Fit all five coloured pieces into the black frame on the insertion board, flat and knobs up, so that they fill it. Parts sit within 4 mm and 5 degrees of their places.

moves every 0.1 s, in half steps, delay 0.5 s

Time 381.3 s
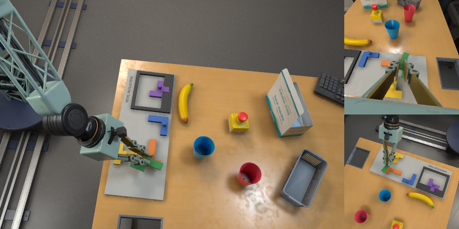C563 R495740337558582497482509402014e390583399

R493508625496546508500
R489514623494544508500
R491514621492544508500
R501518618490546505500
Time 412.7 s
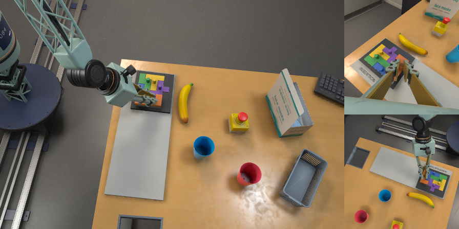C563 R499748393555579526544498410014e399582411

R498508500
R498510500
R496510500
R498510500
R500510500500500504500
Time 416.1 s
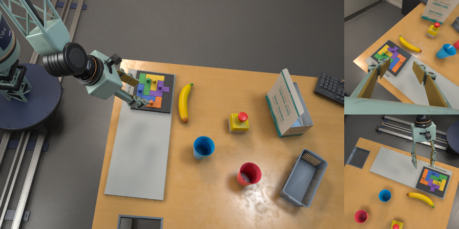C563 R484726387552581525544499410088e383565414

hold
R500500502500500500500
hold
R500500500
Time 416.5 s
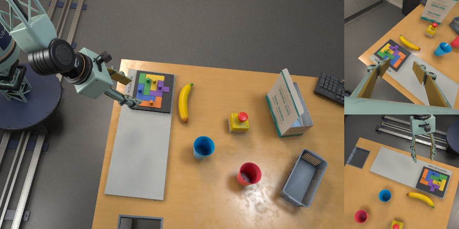C563 R480722385552582525544500410088e379563414

hold
hold
hold
hold
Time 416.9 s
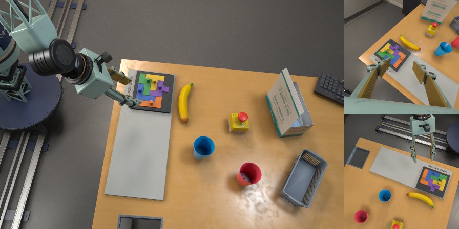C563 R480722385552582525544500410088e379563414

hold
hold
hold
hold
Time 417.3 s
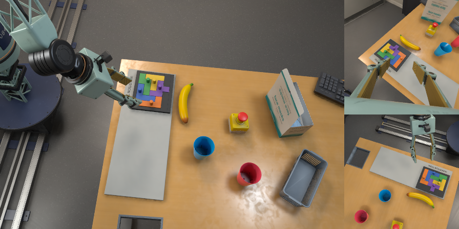C563 R480722385552582525544500410088e379563414

hold
hold
hold
hold
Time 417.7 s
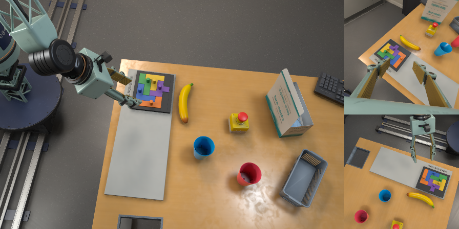C563 R480722385552582525544500410088e379563414

hold
hold
hold
hold
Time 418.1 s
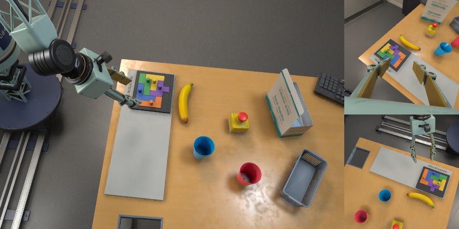C563 R480722385552582525544500410088e379563414

done
